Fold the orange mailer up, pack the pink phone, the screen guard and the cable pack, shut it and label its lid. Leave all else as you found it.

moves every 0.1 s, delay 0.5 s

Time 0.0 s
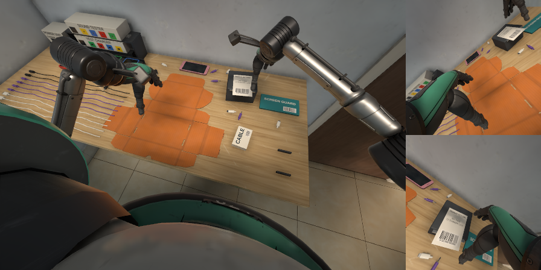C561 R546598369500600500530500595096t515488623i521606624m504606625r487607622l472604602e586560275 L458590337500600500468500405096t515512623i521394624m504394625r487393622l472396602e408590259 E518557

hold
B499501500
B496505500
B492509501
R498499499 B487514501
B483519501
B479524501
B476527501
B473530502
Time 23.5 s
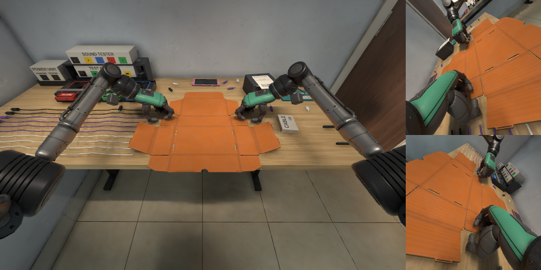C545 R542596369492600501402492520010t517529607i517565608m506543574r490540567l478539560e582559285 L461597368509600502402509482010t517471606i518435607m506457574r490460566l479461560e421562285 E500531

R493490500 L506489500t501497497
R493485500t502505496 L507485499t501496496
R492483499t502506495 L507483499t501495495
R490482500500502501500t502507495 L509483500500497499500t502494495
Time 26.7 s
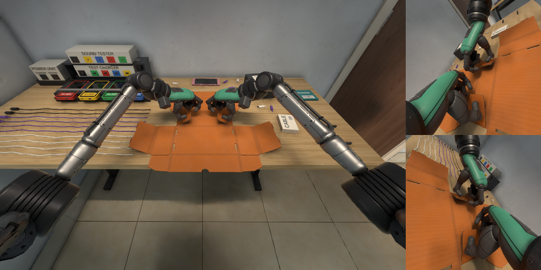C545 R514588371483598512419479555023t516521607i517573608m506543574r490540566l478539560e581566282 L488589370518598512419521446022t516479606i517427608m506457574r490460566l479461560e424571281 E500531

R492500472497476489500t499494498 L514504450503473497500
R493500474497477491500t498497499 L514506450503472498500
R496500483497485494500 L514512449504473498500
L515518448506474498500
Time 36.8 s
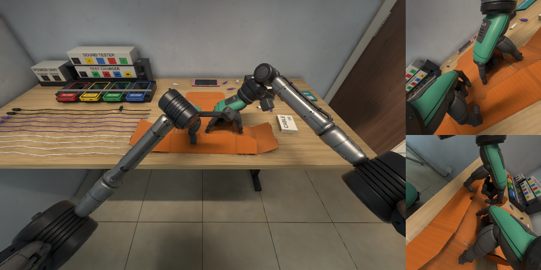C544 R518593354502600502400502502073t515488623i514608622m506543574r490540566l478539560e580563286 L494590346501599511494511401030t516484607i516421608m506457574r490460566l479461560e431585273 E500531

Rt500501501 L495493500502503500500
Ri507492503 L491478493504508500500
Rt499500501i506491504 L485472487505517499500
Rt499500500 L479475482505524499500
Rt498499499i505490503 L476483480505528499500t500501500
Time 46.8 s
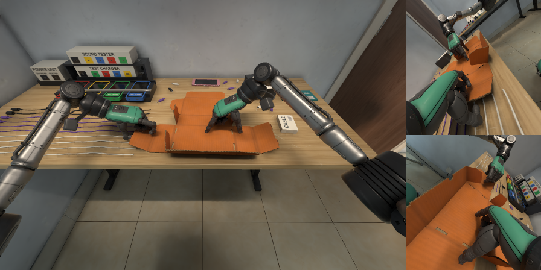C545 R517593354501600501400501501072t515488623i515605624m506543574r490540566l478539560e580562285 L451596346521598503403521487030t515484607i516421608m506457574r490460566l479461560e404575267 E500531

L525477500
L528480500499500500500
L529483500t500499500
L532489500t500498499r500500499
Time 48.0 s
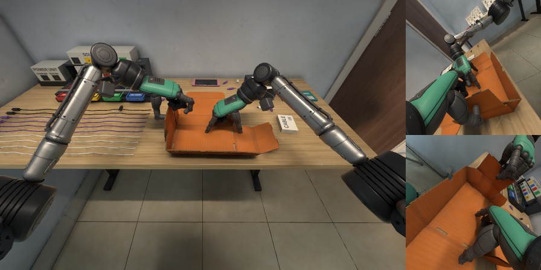C545 R517593354501600502400501501072t515488623i515605624m506543574r490540566l478539560e580563285 L482573345520598503403520487031t516485607i516421608m506457574r490459566l479461560e416570279 E500531

Lr500499500
Lt500498499r500499501
Ri503488503
Lt499500500
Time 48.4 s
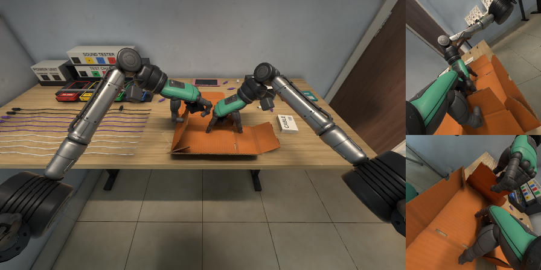C545 R517593354501600502400501501071t515487623i515603625m506543574r490540566l478539560e580563286 L494576345520598503403520488033t516487608i516421608m506456575r490460566l479461560e422572281 E500531

Lt499501500
Lt499502501
hold
Ri503487503 Lt500502501
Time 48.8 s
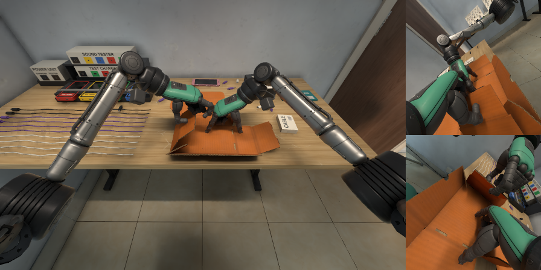C545 R517593354501600501400501501071t515487623i516604624m506543574r490540566l478539560e580562285 L495577345521598503403521487028t517482606i516421608m506457574r490460566l479461560e422572280 E500531

Lt500502500
hold
Lt501502500
hold
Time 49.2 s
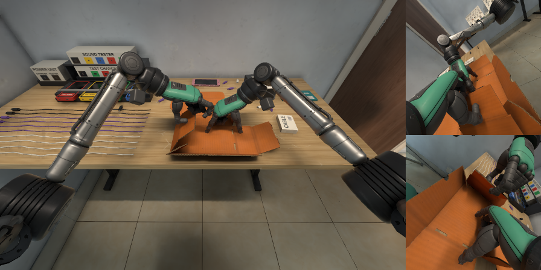C545 R517593354501600501400501501071t515487623i515604624m506543574r490540566l478539560e580562285 L494577345521598503403521487028t516482606i516421608m506457574r490460566l479461560e422572280 E500531

hold
hold
hold
hold
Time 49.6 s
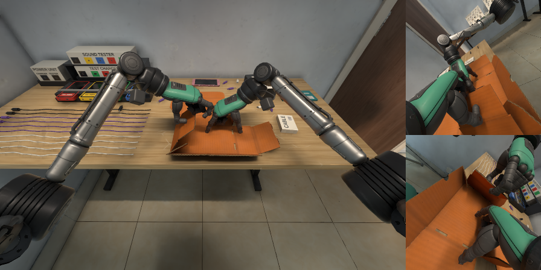C545 R517593354501600501400501501071t515487623i515604624m506543574r490540566l478539560e580562285 L494577345521598503403521487030t516484607i516421608m506457574r490460566l479461560e422572280 E500531

hold
hold
hold
hold
hold
hold
hold
Lt500500499
hold
hold
hold
hold
hold
hold
hold
Lt500501500
Lt500501500
hold
Lt500500499
Lt500499500
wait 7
Lt500501500
hold
hold
hold
hold
hold
Lt500500499
hold
hold
R506489499t500509501i501486503 L495483501500499500500
R510464498t500515502i500484502e505480507 L490467502500500502500
R512445494500503497500t500516501i499488500e513477504 L491467513500506510500
R513445485501508501500t500513500i499494499e521485496 L495485521499512518500
R516465471502515507500t500511500i500492499 L499515521498512518500
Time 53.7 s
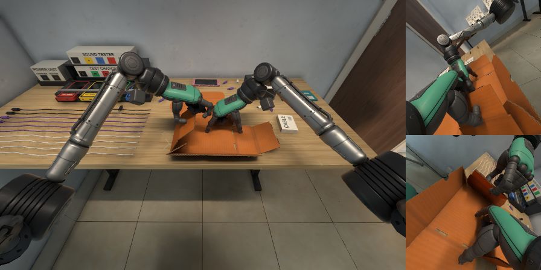C545 R517593354501600501400501501071t515487623i515604624m506543574r490540566l478539560e580562285 L494577345521598503403521487030t516485607i516421608m506457574r490460566l479461560e422572280 E500531

R518485459503522511500t500503500i500501500 L501539514499508512500
R517498452504525512500t501514499i501487499m500500498r500500499l501500498 L500535507500504506500
R516500450504526513500t500501500i500498500m500501500r500500501l501500500 Lt500501500
R516501449504526514500t499504500i499496500m500500501
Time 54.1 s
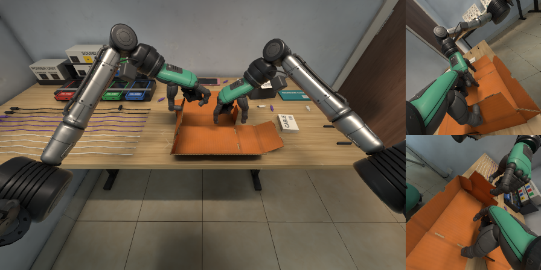C545 R521580352504600500400504502050t515501625i516588626m506543574r490540566l478539560e583557286 L491567346515599503402516489030t516484607i516421608m506457574r490460566l479461560e423565284 E500531

R514502453503524513500t500506499i500493499m500500501r500500501l500500501 Lm500500502
R507501470501514508500t501519497i502480496m500500497r500500497l500500498 Lt500499500m500500503
Rt500501500i500499500m500500499r500500499l500500499
R499501500i499508501m500500501
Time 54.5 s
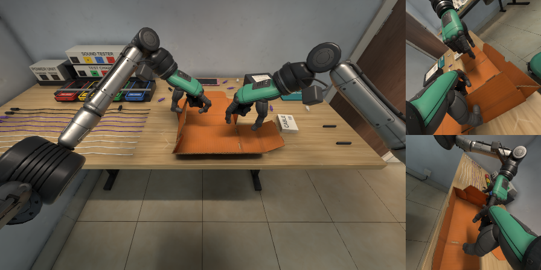C545 R527571337492600506405491530038t515511624i516583626m506543574r490540566l479539560e601562271 L490576353497600500400497502031t516485607i516421608m506456572r490460566l479461560e430558290 E500531

R500501501m500500502l500500501 Lm500500504
Rr500500501 Lt499499499
Rt500498500 Lt499500500m500500502
Lt500501502i499497505
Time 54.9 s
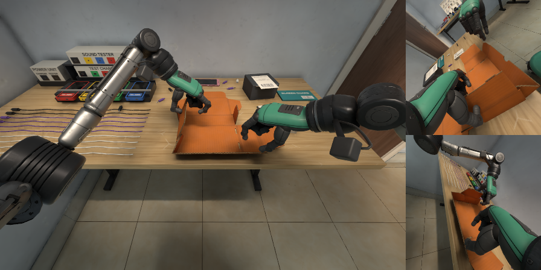C545 R532571320479596516422474557021t516521623i516570624m506544574r490540566l479539560e619559246 L490577353496600501400496502032t516485607i516421608m506456572r490460566l479461560e430558290 E500531

Lt502507511i498489514
Lt500517516i499479516
Lt495523513i501478510
Lt497518506
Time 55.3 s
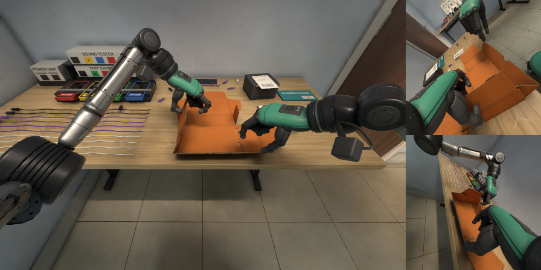C545 R532571320479597515422474557030t515516624i515578625m506544574r490540566l479539559e619559245 L490577353496600501400496502031t516485607i516421608m506455572r490460566l479461560e430558290 E500531

Lt500510500m500501501
Lt502505499i500499500
hold
Lt500501500
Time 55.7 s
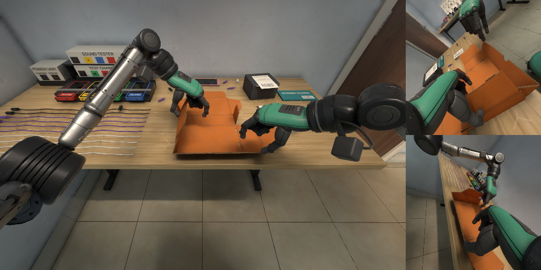C545 R532571320479597515422474557030t515516624i515578625m506544574r490540566l479539560e619559245 L490577353496600501400496502052t517497621i514404624m506455573r490460566l479461560e430558290 E500531

hold
L501497500t500497501i500503501
L503478499500499500500t500492501i500505501
L506457498500498500500t500490501i500505501
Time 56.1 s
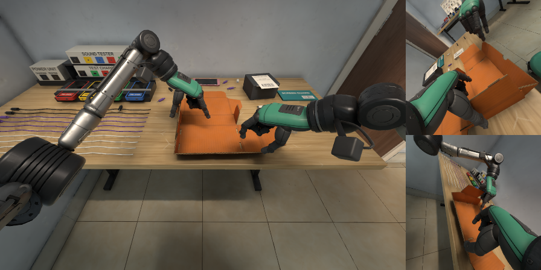C545 R532571320479597515422474557030t515516624i515578625m506544574r490540566l479539560e619559245 L490578353497600501400497502071t515512623i515395624m506456574r490460566l479461560e430559290 E500531

L508445498500497500500i500504500
L508448498500497500500i500500499
L505467499
L502488499i500496498
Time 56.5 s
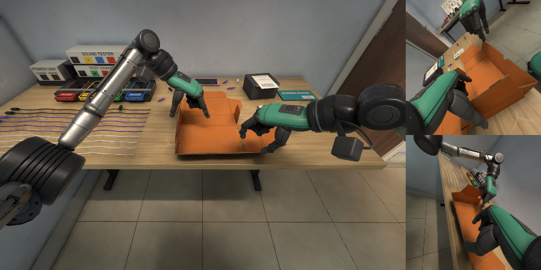C545 R532571320479597515422474557030t515516624i515578625m506544574r490540566l479539560e619559245 L490577353497600500400497502070t515511623i515397625m506456574r490460566l479461560e430558290 E500531

hold
hold
Lt500496501i500495499
Lt500488502i500503501m500500498r500500498l500500498
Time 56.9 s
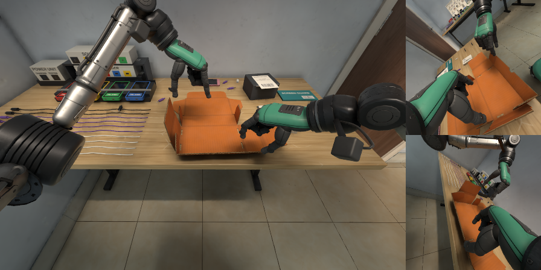C545 R532571320479597515422474557030t515516624i515578625m506544574r490540566l479539560e619559245 L493556353497600501400497498056t515502624i515407627m506456574r490460566l479461560e433549293 E500531

Lt500501500i500497498m499500500r500500499l500501500
L500499499r500500501
Li500497498m500500501r500500501l500500501
hold
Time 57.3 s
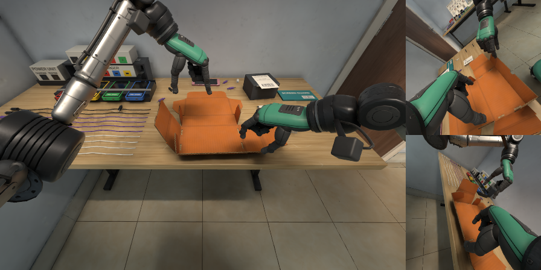C545 R532571320479597515422474557030t515516624i515578625m506544574r490540566l479539560e619559245 L493555352497600500400497498056t515502624i515407627m506456574r490460566l479461560e434547294 E500531

hold
hold
L501521500
L502542500e492522493
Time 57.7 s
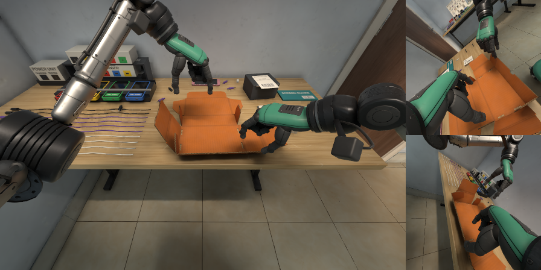C545 R532571320479597515422474557030t515516624i515578625m506544574r490540566l479539560e619559245 L493555352497600501400497498055t515501625i515405626m506456574r490460566l478462560e434547294 E500531

L503554500
L503552500500499500500
L503552500
L503549500
L502542500
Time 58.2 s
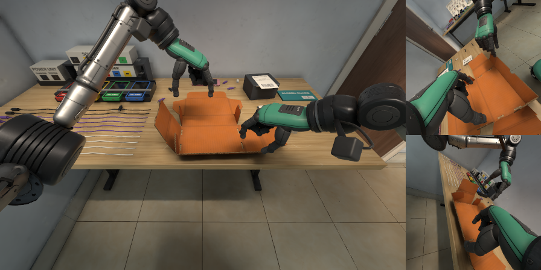C545 R532571320479597515422474557030t515516624i515578625m506544574r490540566l479539560e619559245 L494560352497600500400497498057t515502624i515405625m506456574r490460566l478461560e433549293 E500531

R501502500 L500534500
R507510503500499500500 L500526500
R513520505500497500500 L500520500
R516526507501497500500 L500515499
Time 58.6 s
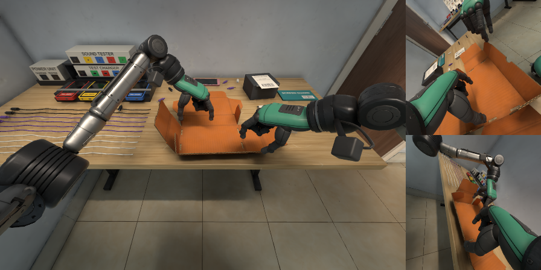C545 R532571320479597515422474557030t515516624i515578625m506544574r490540566l479539560e619559245 L495579352497600500400497497057t515502624i515405625m506456574r490460566l478461560e431560289 E500531

R516526510500497500500 Li500499500
R511518517
R505508523
R501502525 Li501498500
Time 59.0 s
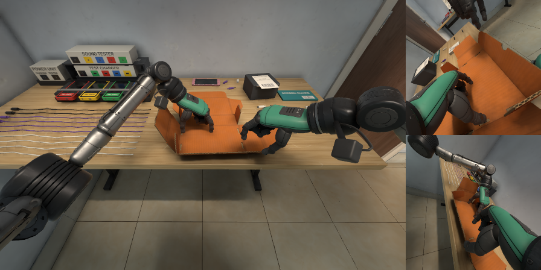C545 R534574321479597515421474556031t515516624i515578625m506544574r490540566l479539560e620559244 L496594353498600501400498497057t515502624i515405625m506456574r490460566l478461560e431566287 E500531

R500501525500499500500 Lt500499500
R497501525500498500500
R492500524500496500500 Lt500499501
R486500519500491500500 Li501497501
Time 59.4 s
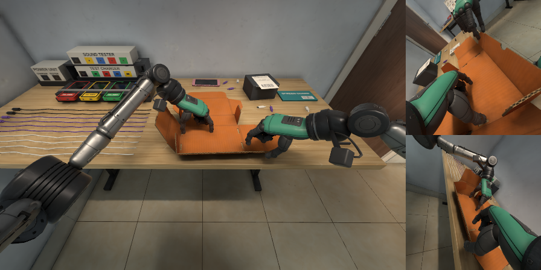C545 R539583326478596514419474553031t515515624i515578625m506544574r490540566l479539560e620560242 L496594353501600501400501497057t515503624i515405625m506456574r490460566l478461560e430567286 E500531

R482501512500486500500t499502500
R479501506500484500500
R478501501500484500500t500503500 Lt500498500i501497499
R479501495500484500500t501504500 Lt500487501i501510501m500500498r500500498l501500498
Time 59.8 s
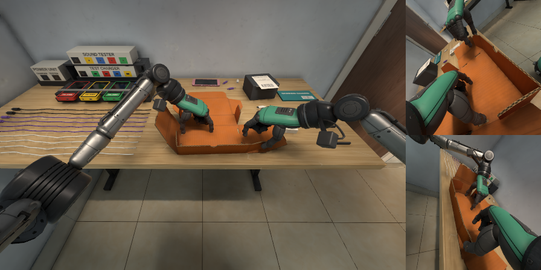C545 R538583335478597513418474551032t516514624i515578625m506544574r490540566l479539560e615565250 L496594353501600501400501497057t515503624i515405625m506456574r490460566l478461560e430567286 E500531

R480501491500485500500t501504500 Lt500474500i501524500m500500497r500500497
R482501487500486500500t501504500 Lt501468499i502531499m500500497l501500497
R484501486500486501500t502504500 Lt501471500i502527500m500500497r500500497l501500497
R485501485499485501500 Lt501474500i502524500m500500497r500500497
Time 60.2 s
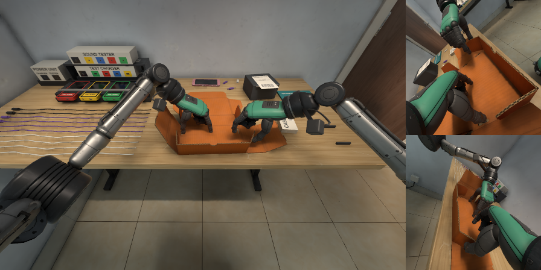C545 R531582339476597510411474537033t514513624i515578625m506544574r490540566l479539560e607569260 L495594353501600501400501497056t515502625i515406627m506456574r490460566l478461560e430567286 E500531

R487501485499486500500 Lt501477501i501521501m500500497r500500497l501500498
R492501490499491500500 Lt501480501i501517501m500500497r500500497l500500498
Lt501484501i501512501m500500497l500500498
Rt502501500 Lt501485501i501510501m500500497r500499497l500500498
